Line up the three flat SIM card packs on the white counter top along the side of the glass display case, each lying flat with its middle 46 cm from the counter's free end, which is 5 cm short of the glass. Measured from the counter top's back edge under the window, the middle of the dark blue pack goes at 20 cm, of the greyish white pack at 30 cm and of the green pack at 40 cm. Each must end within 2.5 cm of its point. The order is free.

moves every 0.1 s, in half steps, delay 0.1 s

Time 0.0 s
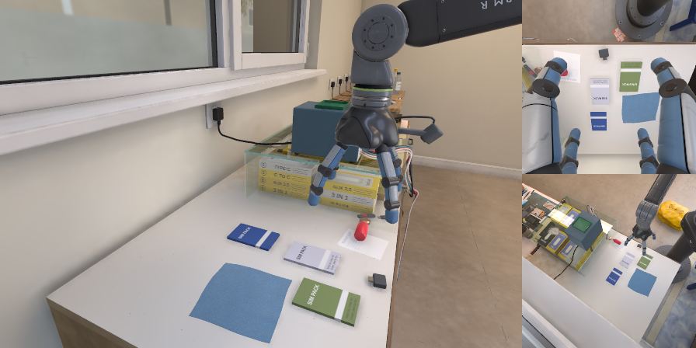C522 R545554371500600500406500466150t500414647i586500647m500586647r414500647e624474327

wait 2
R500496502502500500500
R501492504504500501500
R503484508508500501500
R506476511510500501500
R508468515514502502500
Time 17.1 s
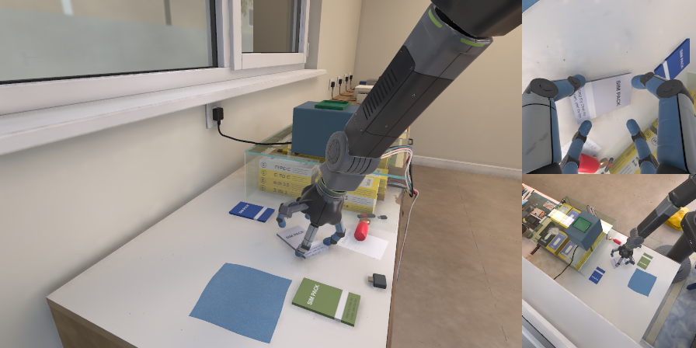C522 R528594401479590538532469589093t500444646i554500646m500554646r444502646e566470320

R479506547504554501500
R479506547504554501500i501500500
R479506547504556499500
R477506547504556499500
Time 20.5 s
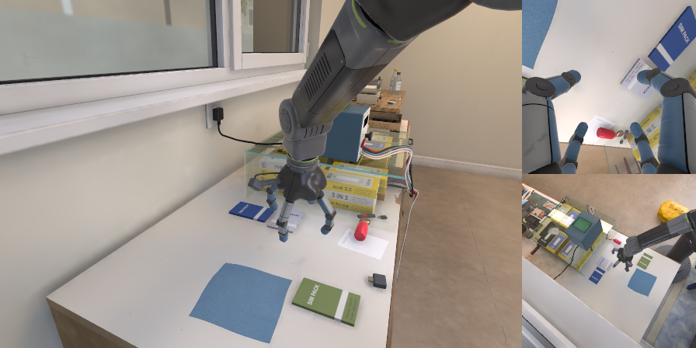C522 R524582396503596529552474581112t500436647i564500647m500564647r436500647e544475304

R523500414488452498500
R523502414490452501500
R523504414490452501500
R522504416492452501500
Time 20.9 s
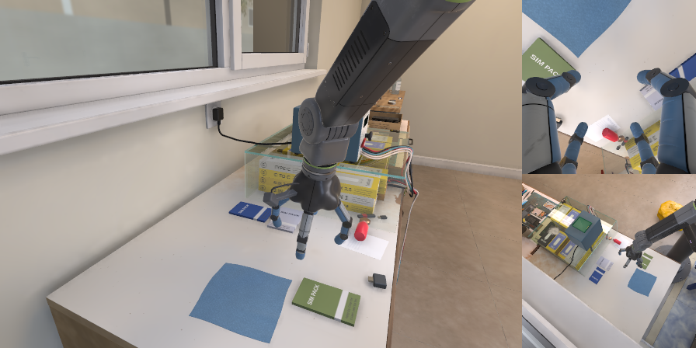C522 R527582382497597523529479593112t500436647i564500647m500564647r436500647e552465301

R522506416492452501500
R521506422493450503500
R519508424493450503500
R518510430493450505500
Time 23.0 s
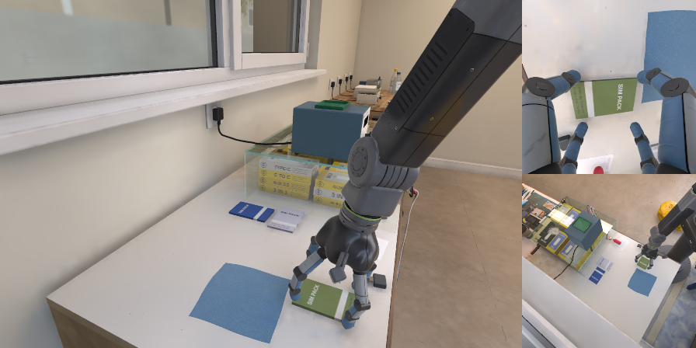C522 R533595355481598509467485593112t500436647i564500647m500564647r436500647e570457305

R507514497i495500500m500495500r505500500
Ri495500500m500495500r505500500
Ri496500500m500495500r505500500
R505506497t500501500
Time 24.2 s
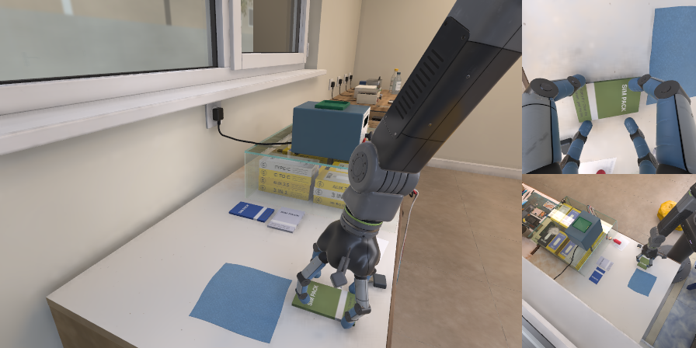C522 R534597355482598508468486594088t500444647i548500646m500548646r446502646e569458307

R512506530502524502500t500502500m500502500r503498500
R518506543502532500500i502500500
R518506553502542500500t500503500m500502500
R517504561502548500500i502500500r500498500
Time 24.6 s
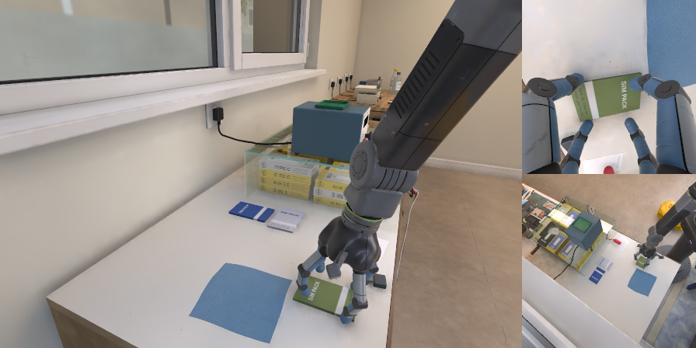C522 R535597358483598510477486596092t500441646i549500646m500549646r448502646e569459307

R512504567502552500500
R506504570504552501500
R500504571504554501500
R494504572504554501500m500501500
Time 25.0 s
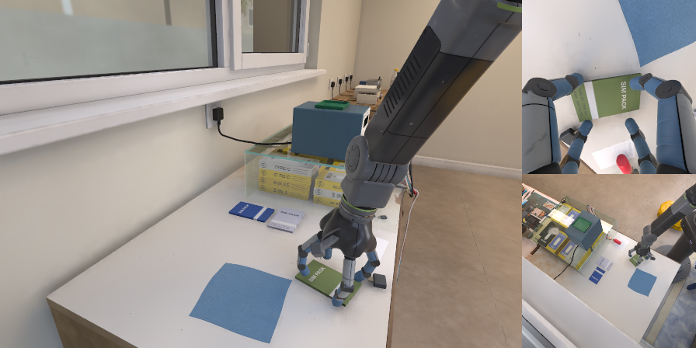C522 R537597369487598514506487599093t500441646i551500646m500550646r447502646e564462308

R489504573504554501500
R487504575502554500500
R487504573502554500500
R490504569502554500500
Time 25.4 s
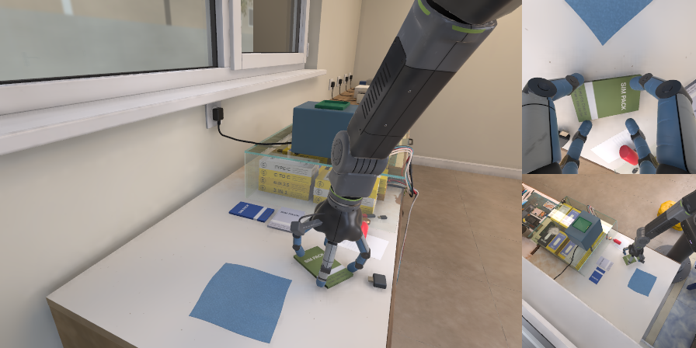C522 R536597380491598517534486593093t500442646i551500646m500551646r446502646e557467309

R492504566504554501500
R497504564504554501500
R501504565504554501500e454552507
R503504565502554500500
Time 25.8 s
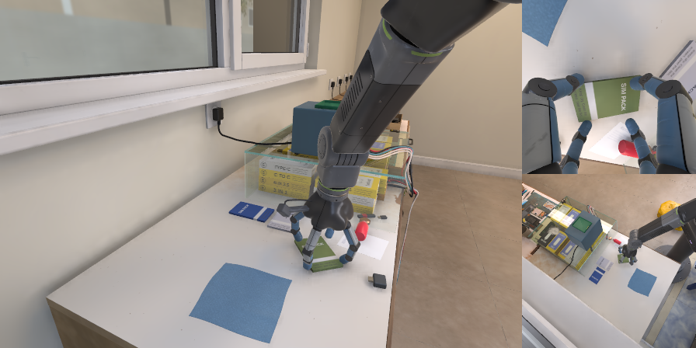C522 R535597390497598519558486580093t500442646i551500646m500551646r445502646e550474311

R505504565502554500500
R504506567502554500500
R508504570502554498500
R513504575502552498500
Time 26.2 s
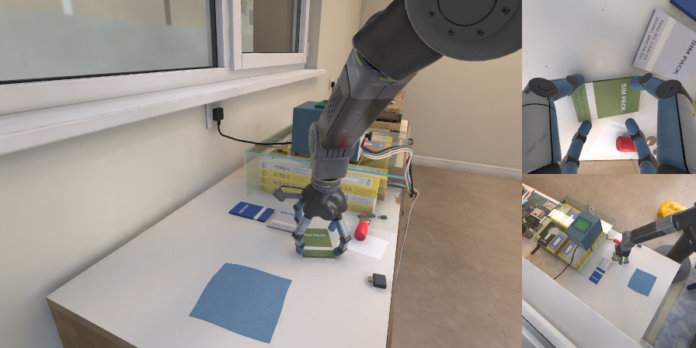C522 R536597400502598519579486560092t500442646i551500646m500551646r445502646e544482313

R522504572502548498500
R529504565502540500500
R529506551502530500500
R529504539502522498500
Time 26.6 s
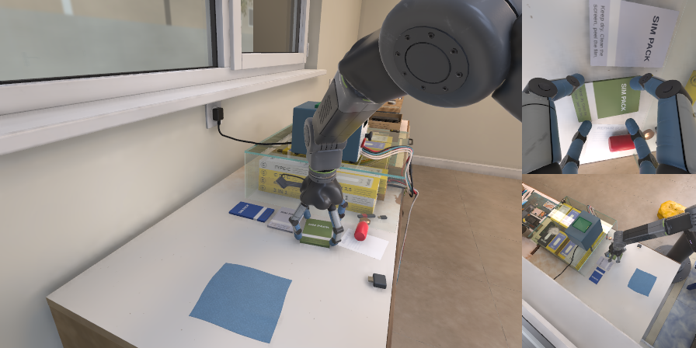C522 R539597411507598518591486539092t500442646i551500646m500551646r445502646e543491318

hold
R512504512
hold
hold
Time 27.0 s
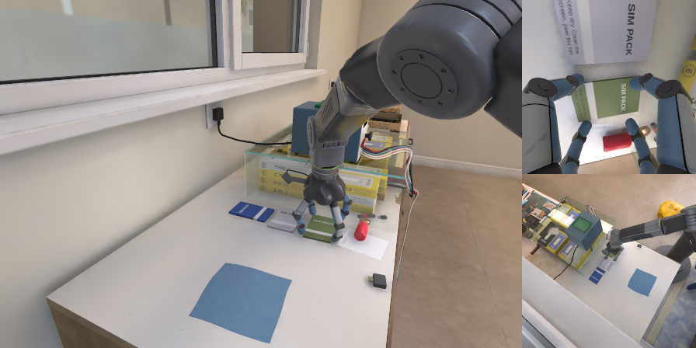C522 R542597415508598518593486533093t500442646i551500646m500551646r445502646e544495322

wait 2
R502500500t500501501i502500501m500502501r501498501
R502494500t500498501i506500501m500506501r497498501
R500480498t500495500i511500500m500511500r493499500
R495464491t500495500i511500500m500511500r492499500
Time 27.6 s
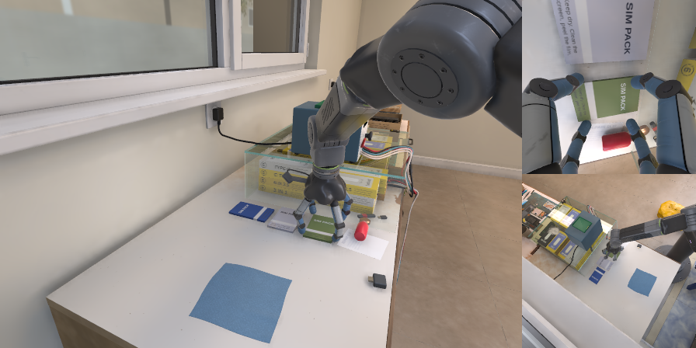C522 R542596415509598518593486533097t500441647i554500647m500554647r444501647e544495322

R490442482r493500500e507452477
R488424474t500498500
R481406461
R477400450500500500500t500499500i502500500m500502500r498500500
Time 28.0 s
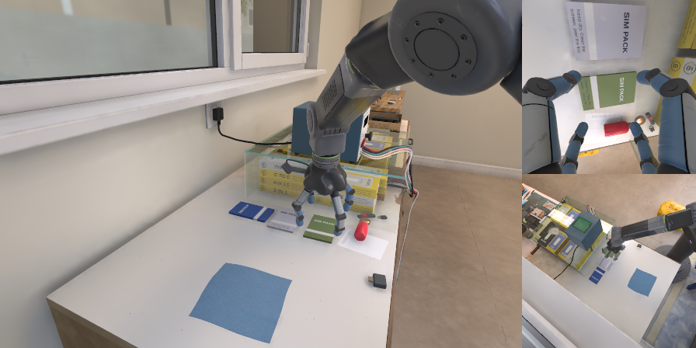C522 R541588412509598519593485532111t500436647i563500647m500563647r436500647e545489319

R472408443t500493500i507500500m500507500r493500500e505428440
R474426444t500488500i512500500m500512500r489500500
R475454450r490500500
R480480459
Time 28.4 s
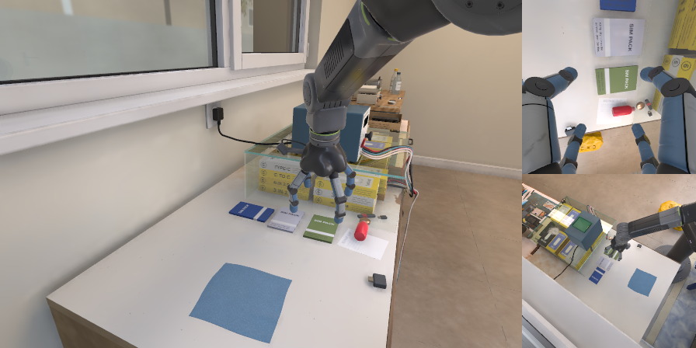C522 R537574404509598519593485533127t500428647i572500647m500571647r429500647e546478310

R488496474
hold
hold
hold
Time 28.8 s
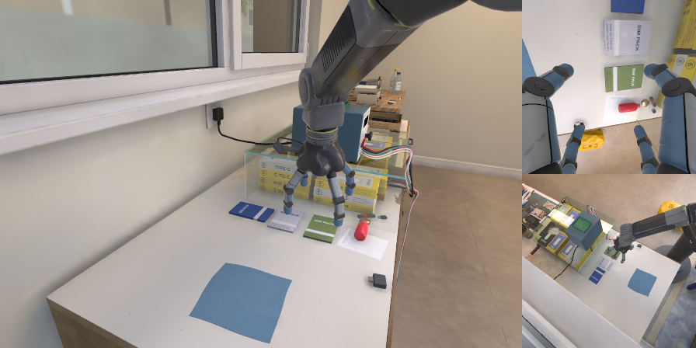C522 R535573400509598519593485532135t500424647i575500647m500575647r425500647e545475305

hold
hold
hold
hold
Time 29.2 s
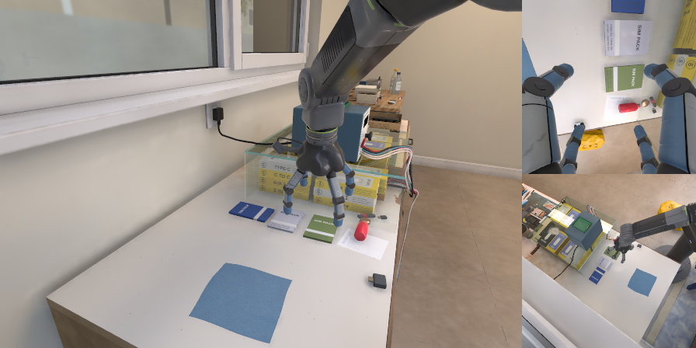C522 R535573399509598519593485532135t500424647i575500647m500575647r425500647e545475305

hold
hold
hold
hold
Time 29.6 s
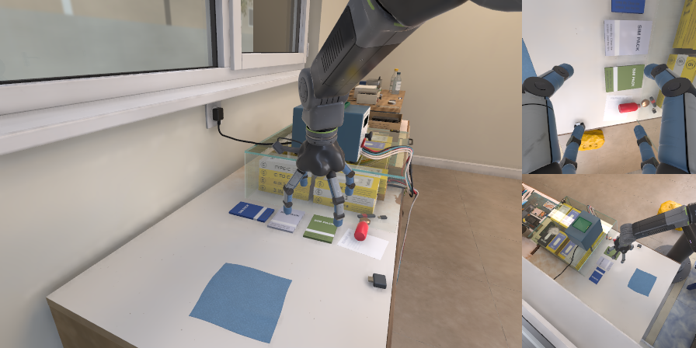C522 R535573400509598519593485532135t500424647i575500647m500575647r425500647e545475305

done
